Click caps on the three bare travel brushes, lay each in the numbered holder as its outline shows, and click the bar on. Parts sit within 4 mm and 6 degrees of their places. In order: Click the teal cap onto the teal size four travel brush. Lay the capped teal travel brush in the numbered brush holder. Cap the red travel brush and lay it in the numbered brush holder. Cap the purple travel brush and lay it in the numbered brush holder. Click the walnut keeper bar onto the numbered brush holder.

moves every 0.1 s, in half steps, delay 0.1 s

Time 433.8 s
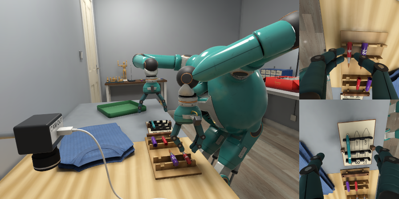C512 R501568486500600500600500508126t500426646i512573647m488573647e483503558 L530575391500600500401500487021t500520646i512482647m488481647e597487377

R500500496500494500500t500504500i500496500m500497500
R504500478500466500500t500512500i500488500m500489500e502498478
R509498459500436500500m500489500e507498453
R512498447500418502500t500510499i500490499m500490499e508500447
R512498441500410502500t500507499i500490499m500490499
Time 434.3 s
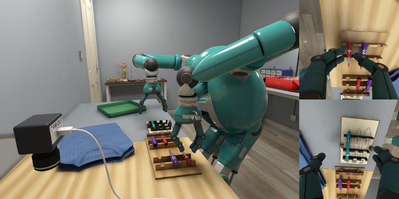C512 R502567480500600500592500540110t500436646i512562647m488563647e484502550 L530575391500600500401500487021t500520646i512482647m488481647e597487377

R514498441500408500500t500506500i500489500m500490500
R514496439500408500500t500506500i500488500m500488500
R514496439498406500500t500506500i500488500m500488500
R512498441498406500500t500507500i500488500m500489500
R512498441498406500500t500508500i500488500m500488500
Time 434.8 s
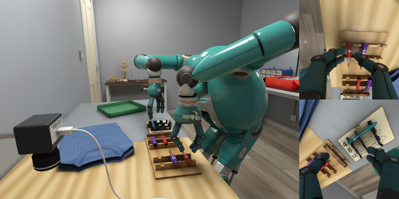C512 R506567463500600500528500596084t500445646i512547647m488547647e489505534 L530575391500600500401500487021t500520646i512482647m488481647e597487377

R514498441500406502500t500508500i500488500m500488500
R514498441500406502500t500509500i500488500m500488500
R514496441498406500500t500509500i500488500m500488500
R512496439498406500500t500509500i500488500m500488500
R512498439498406500500t500511500i500488500m500488500
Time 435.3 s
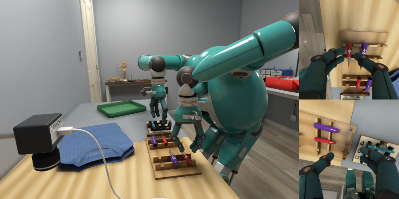C512 R509566447500600500443500582056t500457646i512530647m488531647e497506518 L530575391500600500401500487021t500520646i512482647m488481647e597487377

R514500441498406500500t500512500i500495500m500493500
R514500441498404500500t500512500i500495500m500494500
R514510439498406502500t500513500i500496500m500496500
R512526443498412502500t500502499i500498499m500498499
R509542461500438500500t500506498i500493498m500493498
